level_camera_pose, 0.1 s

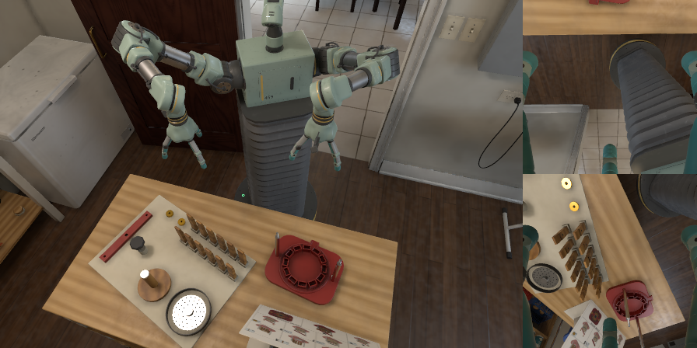R -279 880 732, 0 100 0, 98 0 20, 142, tips 0 -82 147, 71 41 147, -71 41 147. L 144 842 683, 0 100 0, -98 0 -20, 142, tips 0 82 147, 71 -41 147, -71 -41 147. Base. Camera 1279, -3 81 58, 100 4 0
R430720433500600500598500520142t500500500i500500500m500500500 L536710421500600500402500480142t500500500i500500500m500500500 B500500500

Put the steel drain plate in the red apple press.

R430720432500600500598500521142 L536711420500600500402500479142 B518481559
